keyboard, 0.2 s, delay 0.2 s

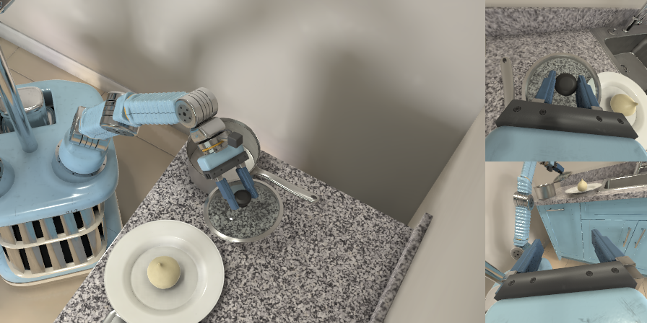R -694 1451 748, 98 17 -8, -8 1 -100, 94. L 84 1342 684, 48 53 -69, -82 1 -57, 40. Camera 2408, 5 86 50, 100 -6 0

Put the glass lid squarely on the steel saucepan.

L> a9 f4 w41 e7 x10
